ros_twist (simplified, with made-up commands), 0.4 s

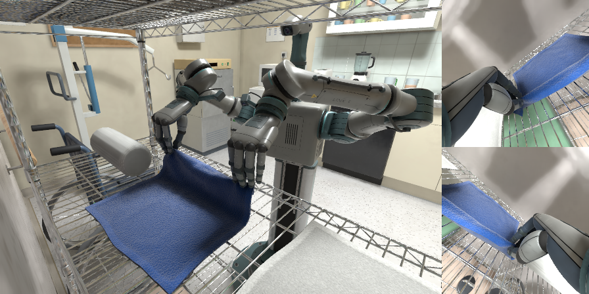R 619 -134 1051, 15 -2 -99, 98 -12 15, 0, tips 15 37 123, 22 53 120, 4 51 124, -13 47 119, -27 50 106. L 648 91 1051, 15 -2 -99, -98 8 -15, 0, tips 15 -39 123, 21 -53 121, 4 -52 124, -12 -48 120, -28 -50 106. Camera 1005 289 1284, -76 -52 -38, -56 83 -1

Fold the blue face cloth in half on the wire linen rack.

right_twist: {linear: {x: 0.198, y: -0.026, z: -0.003}, angular: {x: -0.07, y: -0.58, z: 0.01}}
right_gripper: {position: 0.000}
right_thumb: {thumb_x: 0.000, thumb_y: 0.000, thumb_z: 0.000}
right_index: {index_x: 0.000, index_y: 0.000, index_z: 0.000}
right_middle: {middle_x: 0.000, middle_y: 0.000, middle_z: 0.000}
right_ring: {ring_x: 0.000, ring_y: 0.000, ring_z: 0.000}
right_little: {little_x: 0.000, little_y: 0.000, little_z: 0.000}
left_twist: {linear: {x: 0.173, y: -0.022, z: -0.004}, angular: {x: -0.06, y: -0.59, z: -0.06}}
left_gripper: {position: 0.000}
left_thumb: {thumb_x: 0.000, thumb_y: 0.000, thumb_z: 0.000}
left_index: {index_x: 0.000, index_y: 0.000, index_z: 0.000}
left_middle: {middle_x: 0.000, middle_y: 0.000, middle_z: 0.000}
left_ring: {ring_x: 0.000, ring_y: 0.000, ring_z: 0.000}
left_little: {little_x: 0.000, little_y: 0.000, little_z: 0.000}
